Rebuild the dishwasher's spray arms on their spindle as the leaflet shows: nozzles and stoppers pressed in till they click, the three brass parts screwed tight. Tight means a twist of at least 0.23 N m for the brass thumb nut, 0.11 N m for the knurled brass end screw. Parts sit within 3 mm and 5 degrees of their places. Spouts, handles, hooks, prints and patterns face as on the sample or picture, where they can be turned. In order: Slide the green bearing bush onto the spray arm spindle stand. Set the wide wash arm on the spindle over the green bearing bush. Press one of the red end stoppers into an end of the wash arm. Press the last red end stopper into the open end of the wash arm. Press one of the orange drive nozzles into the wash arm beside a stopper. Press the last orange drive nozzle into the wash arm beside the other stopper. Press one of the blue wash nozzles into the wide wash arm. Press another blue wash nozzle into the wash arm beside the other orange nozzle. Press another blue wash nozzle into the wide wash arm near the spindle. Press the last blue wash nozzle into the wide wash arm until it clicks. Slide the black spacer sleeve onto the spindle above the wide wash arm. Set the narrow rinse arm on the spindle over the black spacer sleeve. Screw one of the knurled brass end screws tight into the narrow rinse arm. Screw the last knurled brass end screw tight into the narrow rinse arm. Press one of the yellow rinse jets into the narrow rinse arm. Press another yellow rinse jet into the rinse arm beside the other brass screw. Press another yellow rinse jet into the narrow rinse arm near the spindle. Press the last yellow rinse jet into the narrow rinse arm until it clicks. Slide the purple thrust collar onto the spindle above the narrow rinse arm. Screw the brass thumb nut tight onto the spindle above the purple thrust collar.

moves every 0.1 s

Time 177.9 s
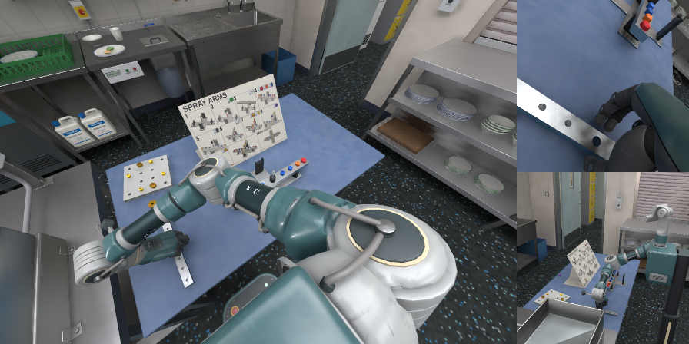C555 R427658280499600500582501557037t515521624i523573626m506572626r490540566l478539559e474590305 E465554

R500505499i500495500
Rt500504500i500495500m500494500
Rt500504500i500495500m500494500
Ri500494500m500494500
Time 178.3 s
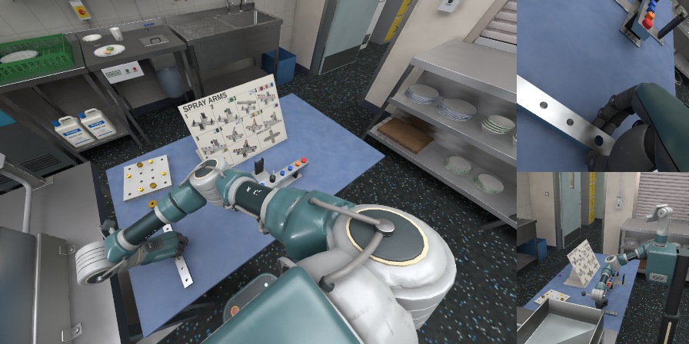C555 R427659280499600500582501557025t515526624i523566626m506565626r490540566l478539559e474591305 E465554

Rt500499500i500494500m500499500
Rt500501500i500499500m500498499
Rt501518495i499493497m500492496r500500499l500500499
Rt503534487i498486494m500484492r500500497l501500497
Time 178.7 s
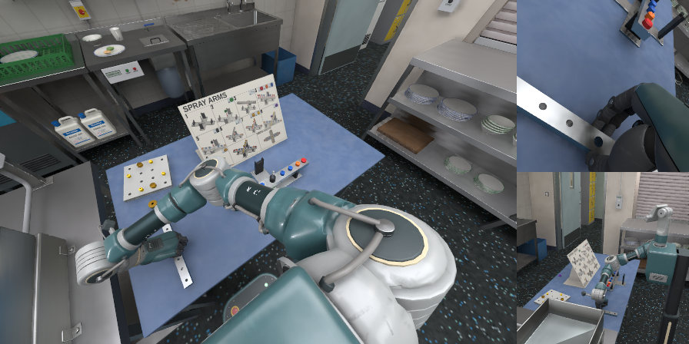C555 R427659280499600500582501557023t515526624i523564626m506564625r490540566l478539559e474591305 E465554

Rt505543480i497480492m499479490
R501498499t505541480r500500497
R501495499t505540481i497480492r500500497l501500498
R500491499i498479492l501500498
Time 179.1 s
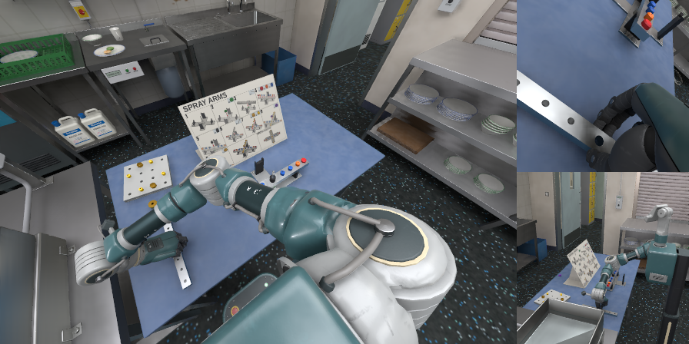C555 R428658280499600500582501557020t516529624i522564625m505563625r490540561l479539556e474591305 E465554

R500485499r500500497l500500498e497490504
R502480500l500500498e497483508
R510479507r500501497l500500498e503482515
R520482514e513484523
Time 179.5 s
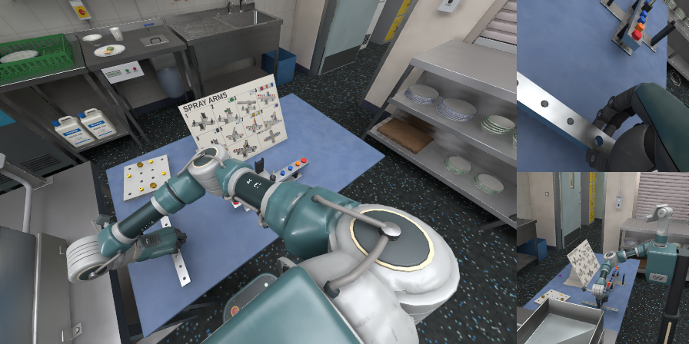C555 R430651282499600500582501557020t516528624i524564625m505563625r490541558l479539553e474585309 E465554

R532484522l500501498e522483530
R539484527r499501498e527472535
R542484529e527459535
R542485529e527451532
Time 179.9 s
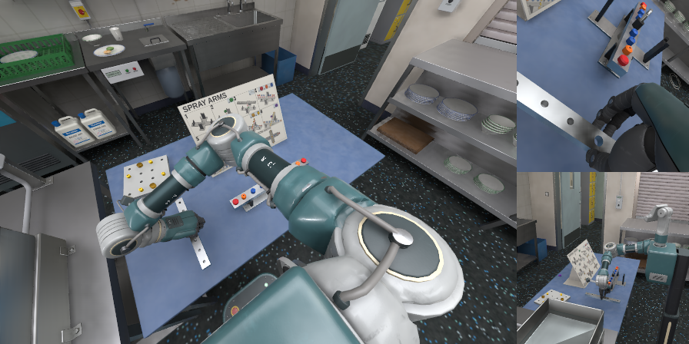C555 R446645293498600500582501557020t516528624i524564625m505563625r490542556l479540551e484574322 E465554

R542485529t504540481r500502499l500501500e528450527
R542485529e535464524
R542486529e543481522
R542487529
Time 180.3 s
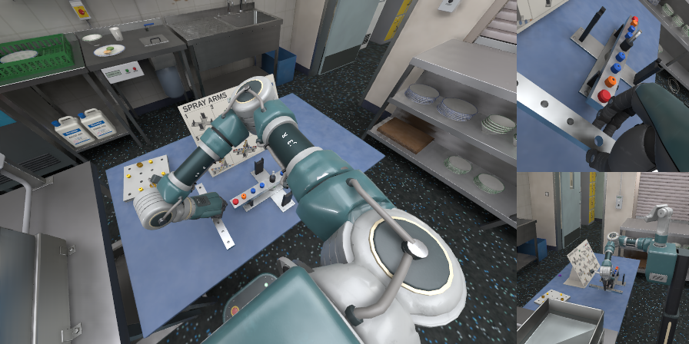C555 R463639306499600500582501557020t516528624i524564625m505563625r490543556l478541551e499559333 E465554

R542486530
R542485529
R541485528
R541485528
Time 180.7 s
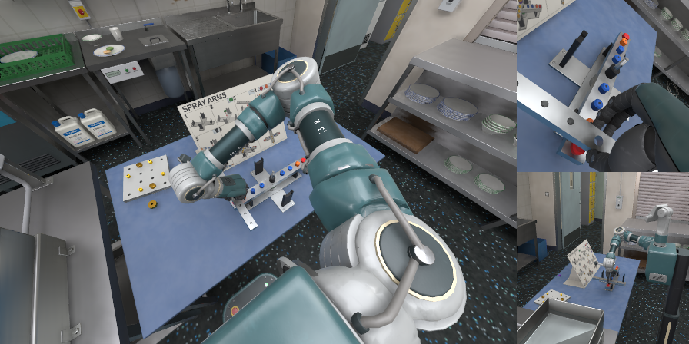C555 R480633318498600500582501557020t516528624i524564625m505563625r490543556l478541551e521552339 E465554

R541485529
R542485529
R542485528
R541485528
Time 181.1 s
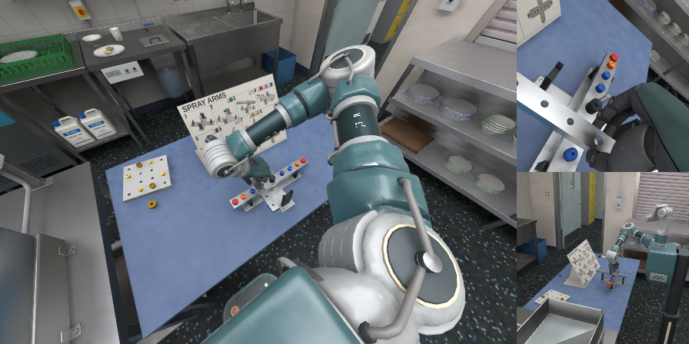C555 R498627331499600500582501557020t516528624i524564625m505563625r490543556l478541551e545546338 E465554

R539486527e554490486
R536487525
R528490518
R519494512501500499500
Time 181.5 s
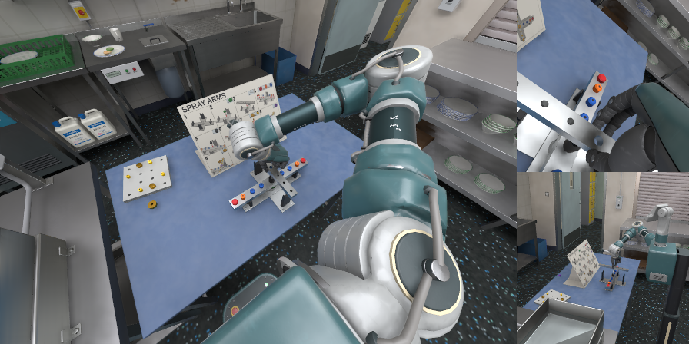C555 R511623341499600500582501557020t516528624i524564625m505563625r490543556l478541551e564544332 E465554

R509496506
hold
hold
hold
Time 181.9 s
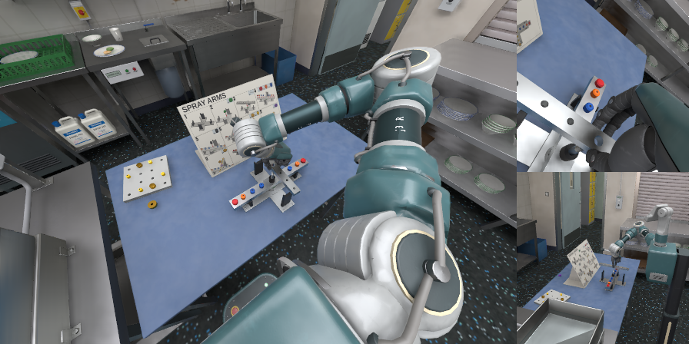C555 R512623342499600501582500557020t516528624i524564625m505563625r490543556l478541551e567544331 E465554

hold
Rt503540481
R499499498
hold
hold
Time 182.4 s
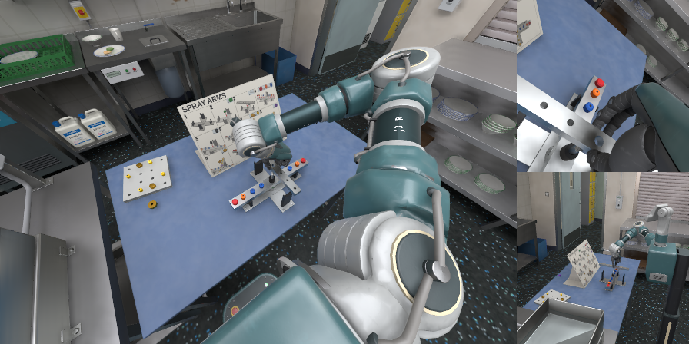C555 R512623342499600501582500557020t515528624i524563625m505563625r490543556l478541551e567544331 E465554

hold
R500507498
R500515498499499500500
R500517499
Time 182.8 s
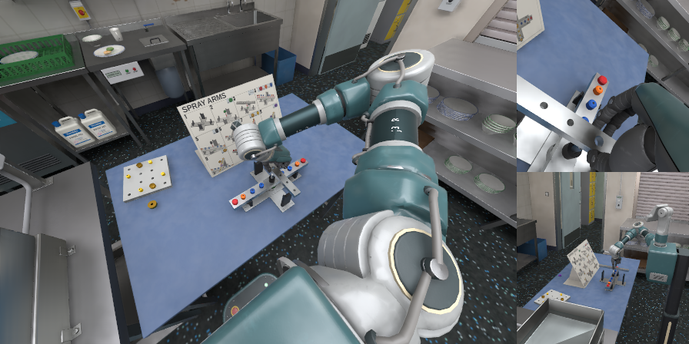C555 R512627342499600500581500558020t515528624i524563625m505563625r490543556l478541551e566546331 E465554

R500515499
R500513498t504539482i497480492m500480490
R500513498
R499513499t504537483i497481493
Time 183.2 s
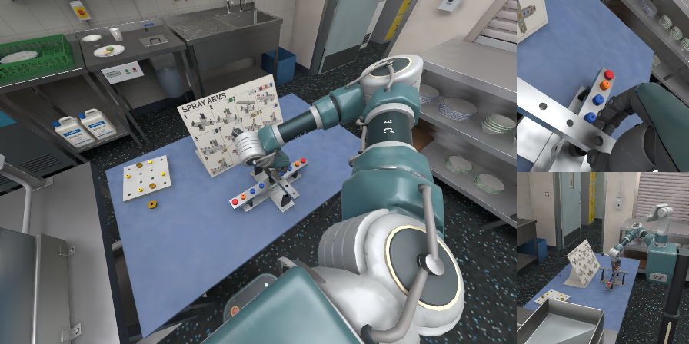C555 R512633342499600500581501558020t515528624i523563625m507563625r490543556l478541551e565548332 E465554

R500513499m498481491
R500512498
R500511498
R500507498
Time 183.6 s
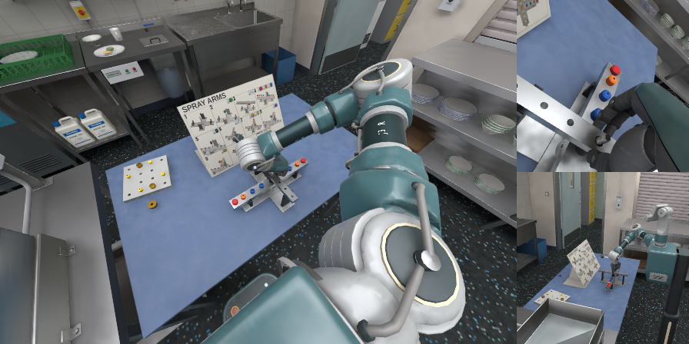C555 R512638342499600500581501558020t515528624i522564625m505563625r490543556l478541551e563550333 E465554

hold
hold
hold
R499500498t501520494i499490497m501490496
Rt501500500i500499500m500499500
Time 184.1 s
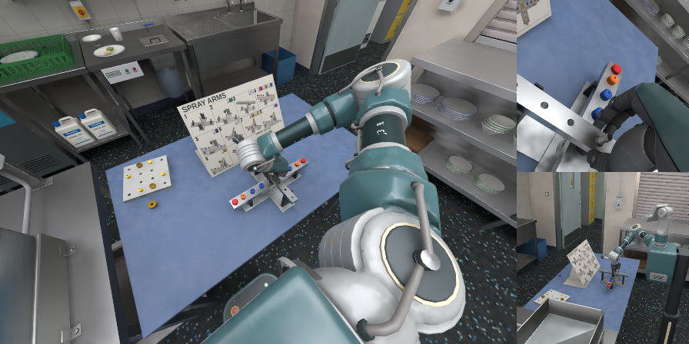C555 R512639342499600500581501558020t515528624i522564625m505563625r490543556l478541551e563551333 E465554

Rt500499500i500501500m500501500
R500500499t500499500i500502500m499501500
Rt500499500i500502500m499502500
Rt500498500i500503500m500502500
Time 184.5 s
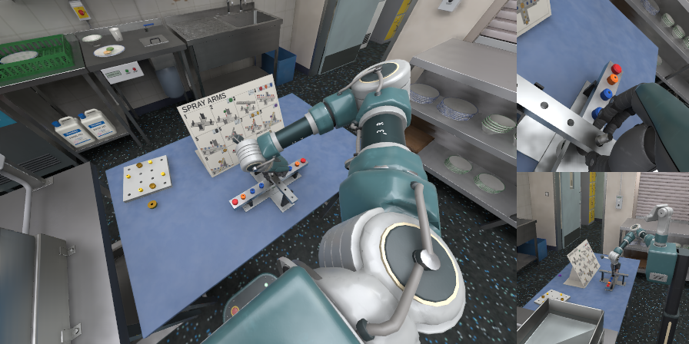C555 R512639342499600500581501558026t515525624i522567626m505566626r490543556l478541551e563551333 E465554

Rt500494500i500506500m500507500r500498504l500499502
Rt500496500i501504500m501505500r500499503l501498505
Rr500498507
Rr500500504
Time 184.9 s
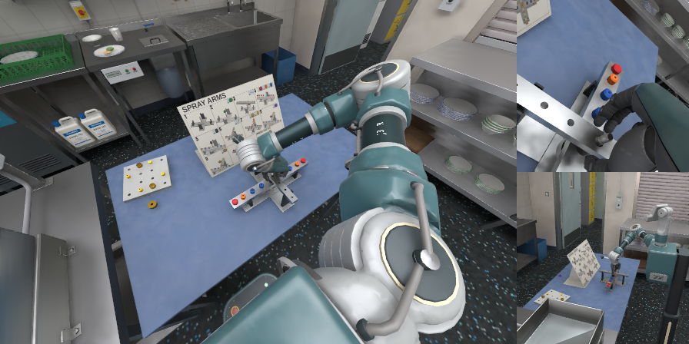C555 R512639342499600500581501558035t515521624i523571626m506571626r490541561l479539556e563551333 E465554

R499498499t500501500r500500504l500500502
R499494498r500500502l500500502
R499488498r500500502e505494498
R500480498l500500502e508491496
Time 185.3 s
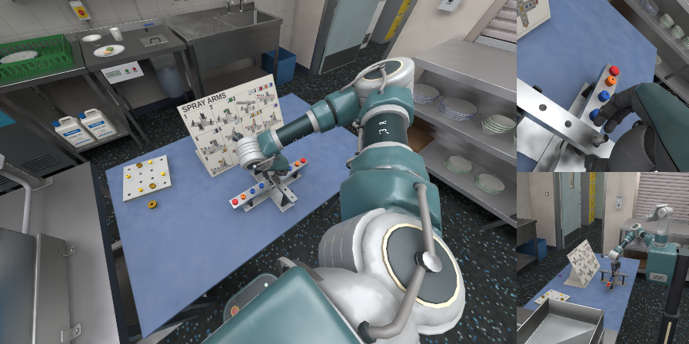C555 R512636342499600500581501558034t515522624i523571626m506571626r490541564l478539558e563549333 E465554

R498474500500499500500t500499500i500502500m501501500r500499502e507487496
R487474504500495500500
R473479509500491500500
R458489509500488500500
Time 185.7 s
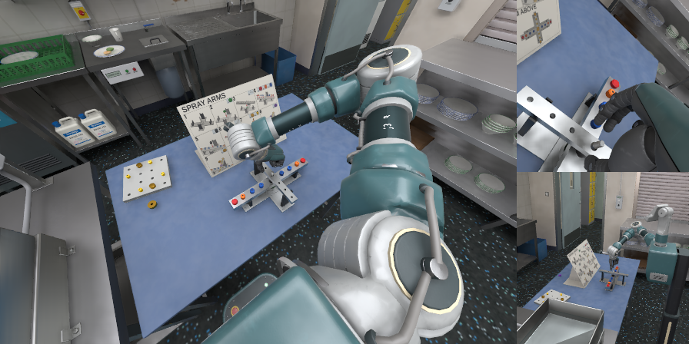C555 R507627344499600500577501563036t515521624i523573626m506572626r490540566l478539559e561545333 E465554

R448498506501487500500m500500499
R444505501501486500500
R444508499500485500500
R445509498500485500500
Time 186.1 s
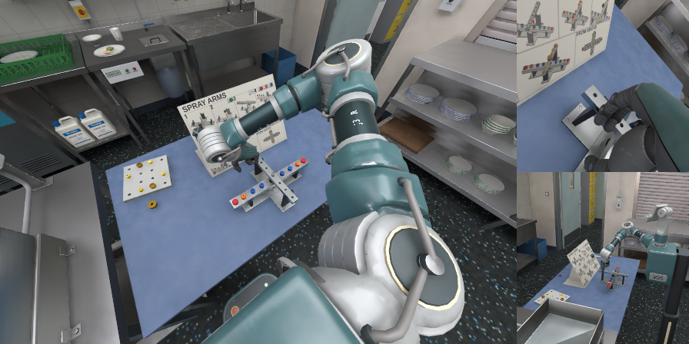C555 R482629346500600499561501579036t515521624i523573626m507572625r490540566l478539559e542544338 E465554

R445509497500485501500
R445510496501486501500e453503500
R444510496501486501500e455504498
R444510496500485501500
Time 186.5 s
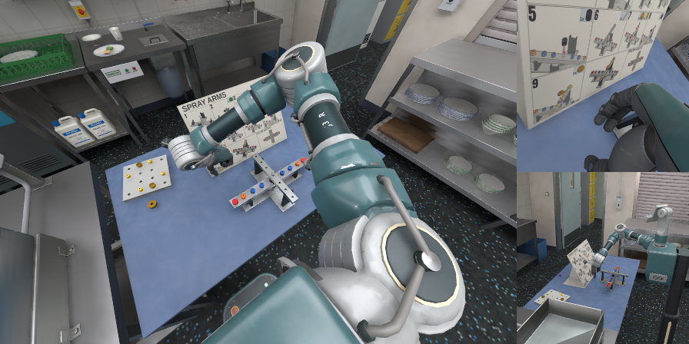C555 R459633344499600500543501590036t515521624i523573626m507572625r490540566l478539559e522546338 E465554

R445510496500485501500
R446512496501485500500
R445511495501486500500
R445511494500486501500
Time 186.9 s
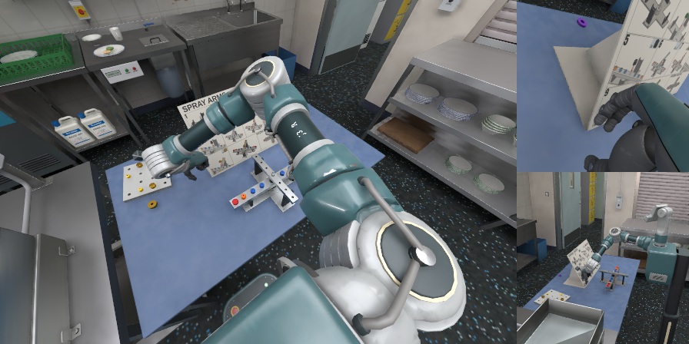C555 R436638343500600499524501597036t515521624i523573626m507572625r490540566l478539559e505550335 E465554

R445511495500485501500
R446511496500485501500
R446511495501485501500
R445511495501485501500
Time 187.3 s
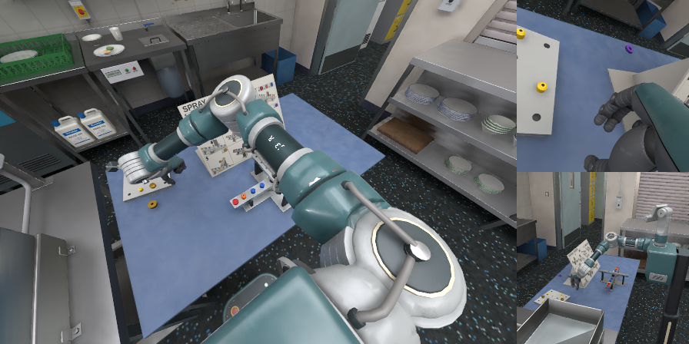C555 R414643341500600499502501600036t515521624i523573626m507572625r490540566l478539559e490556328 E465554

R445511495501486501500
R447510496500486501500e467523474
R451509497500487501500e474531474
R462507498501490501500e481531477
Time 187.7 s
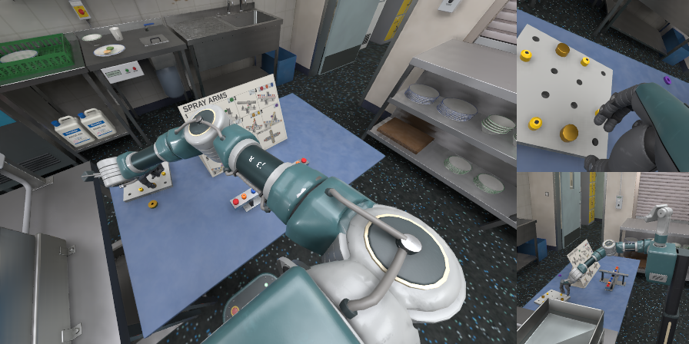C555 R394647340499600498485502599036t515521624i523573626m507572625r490540566l478539559e477565318 E465554

R475506499501493500500e485524480
R488502500e492513488
hold
R501500500500500501500
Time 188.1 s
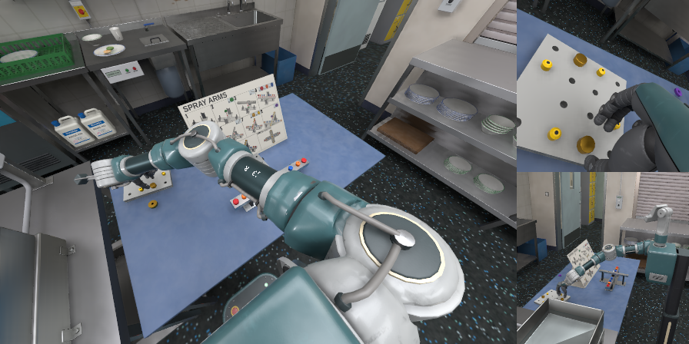C555 R387649339500600499479501598036t515521624i523573626m507572625r490540566l478539559e473572312 E465554

hold
hold
R501506499e500509497
R501513499e500517494
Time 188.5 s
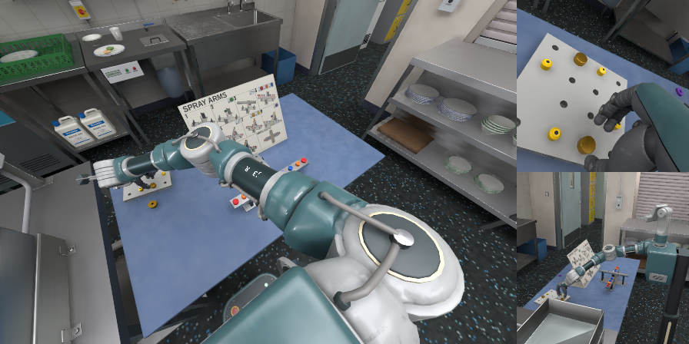C555 R387649340499600499479501598036t515521624i523573626m507572625r490540566l478539559e473573312 E465554

R501518499e500521491
R501516499t500503500i500496500m500498500e500520491
R501511499t500505500i500494500m500496500e500514493
R501505499i500494500m500496500e500509495
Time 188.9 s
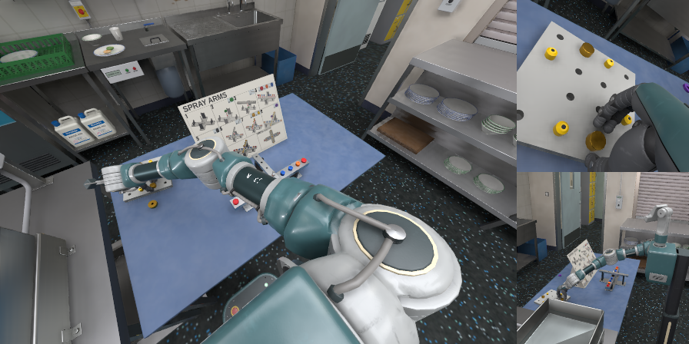C555 R387656340499600499479501598030t515525624i523568626m506570625r490540566l478539559e473580310 E465554

Rt500504500i500494500m500496500
Rt500504500i500494500m500496500
Rt500504500i500494499m500496500
Rt500504500i500494499m500496500
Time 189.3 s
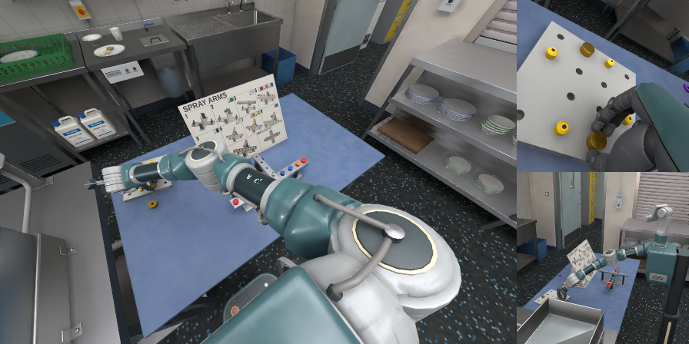C555 R387656340499600499479501598021t515528624i524563626m506565625r490540566l478539559e473581310 E465554

Rt500499500i500499500m500496500
Rm500496500
Rm500496500
Rt501502500i500498500m500501500
Rt501507499i500496499m500499499r500500499
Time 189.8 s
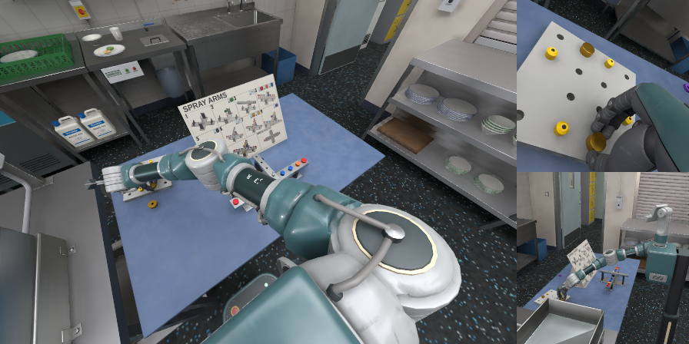C555 R387656340499600499479501598019t515527625i524562626m507562625r490540566l478539559e473581310 E465554

Rt501508499m500498499r500500497l501500497
R501498499t501509498i499496499
R501494499m500497499r500500497
R500489499t500509498i499494499m499495499r500500497l501501498
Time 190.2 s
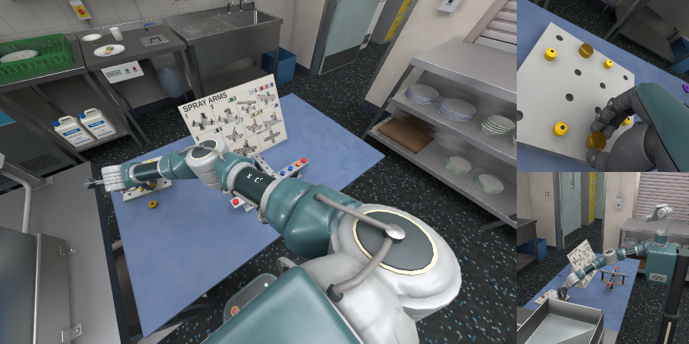C555 R388655340499600499479501598017t515530624i524562626m507562625r490540562l479539556e474581310 E465554

R500484498i499493498l501501498
R507483499500498500500r500500497l500500498
R518483501500496500500m500496498r500500497l500500498e522496523
R533485504500495500500t501510497l500500498
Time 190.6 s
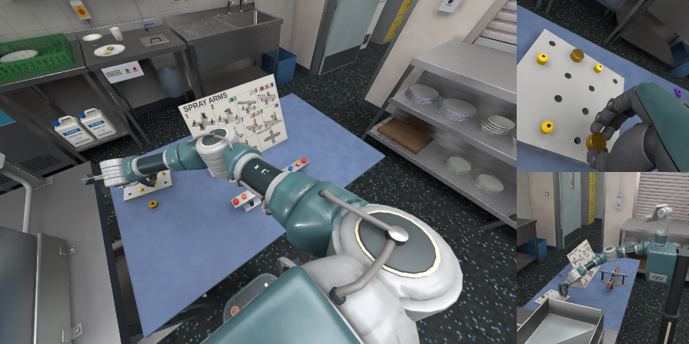C555 R392648341499600499475501597017t514529625i524560626m506561625r490540559l479540553e479578316 E465554

R544485505500493500500t502511497r500501498l500501498
R552485507500491500500t502512497i499494498m500496498
R554486507500491500500t502513497m500495498r500501498l500501499
R555488507500491500500t501513497i499493498r499501499l500501499
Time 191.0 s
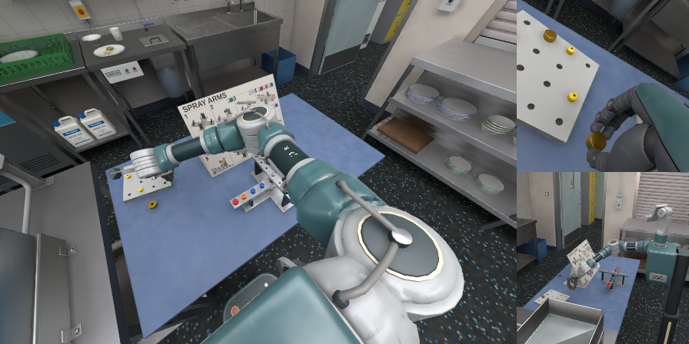C555 R413642343498600500464500593016t515529625i524561626m506561625r490541557l478541552e501573331 E465554

R554489508500491500500r499501499
R554489509499491499500
R554489509499491499500
R553489510500491500500r500502499
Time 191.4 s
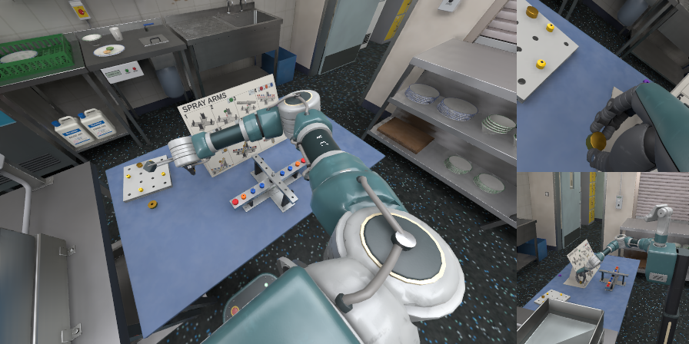C555 R435638348498600499452500588016t515530625i524560626m506561625r490542556l478542551e525568338 E465554

R553489510500490500500
R553489511500490499500
R553489512500491499500e560492491
R552489513500491500500e560493486
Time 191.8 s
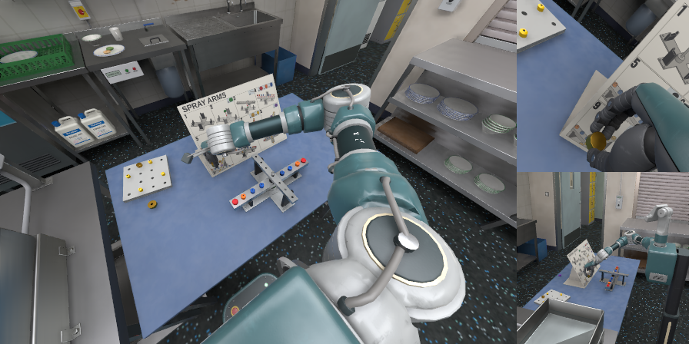C555 R457633353499600500440499580016t515530625i524560626m506561625r490543556l478542551e550563337 E465554

R552488513499491500500
R552488513500491500500
R552489513500491500500
R551490514500491500500
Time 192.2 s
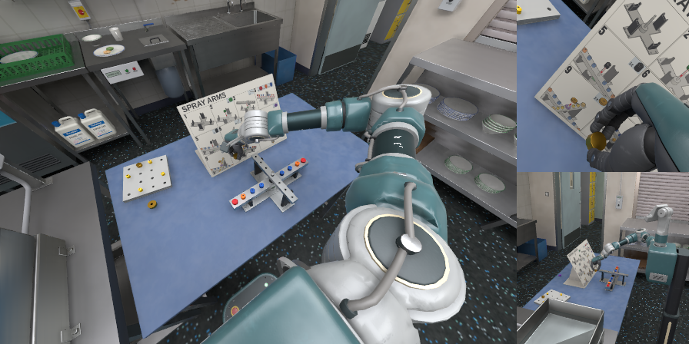C555 R479629360498600499430499572016t514530625i524560626m506561625r490543556l478542551e573559328 E465554

R549490514500491500500
R542491511500492499500
R531493507500494499500
R518496504
